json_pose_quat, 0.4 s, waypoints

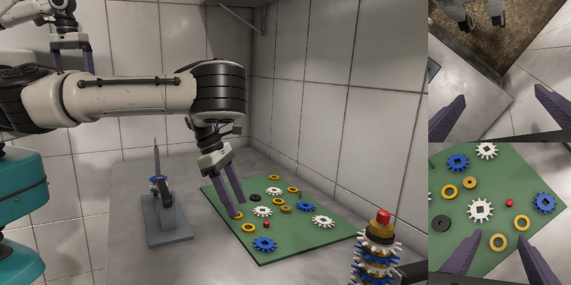R 375 -496 897, 0 -42 -91, -100 0 0, 67. L 427 107 1200, 0 0 -100, 0 100 0, 128. Base. Camera -247 -697 1272, 88 38 -29, 39 -92 -1
{"right": {"position": [0.375, -0.496, 0.897], "rotation": [0.155, 0.690, -0.690, 0.153], "gripper": 0.067}, "left": {"position": [0.427, 0.107, 1.200], "rotation": [0.001, -0.001, 1.000, -0.001], "gripper": 0.128}, "base": [0.000, 0.000, 0.000]}

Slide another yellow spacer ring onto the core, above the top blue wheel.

{"right": {"position": [0.375, -0.496, 0.877], "rotation": [0.154, 0.690, -0.690, 0.153], "gripper": 0.044}, "left": {"position": [0.427, 0.108, 1.200]}}
